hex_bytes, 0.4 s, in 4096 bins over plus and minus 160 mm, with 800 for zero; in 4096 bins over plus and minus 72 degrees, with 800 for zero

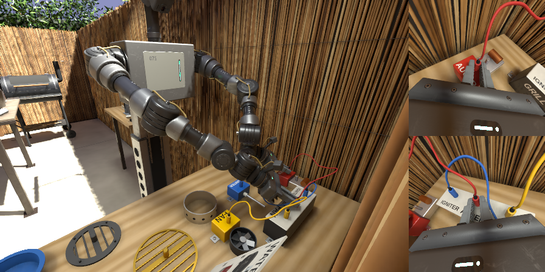R 297 435 471, 83 51 -22, -25 0 -97, 14. L 368 459 691, 86 50 -5, -6 0 -100, 13. Base. Camera 1346, 0 39 92, 100 0 0

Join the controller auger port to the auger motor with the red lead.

7FF800800803805807C687F68008078017F6802C4F800800800
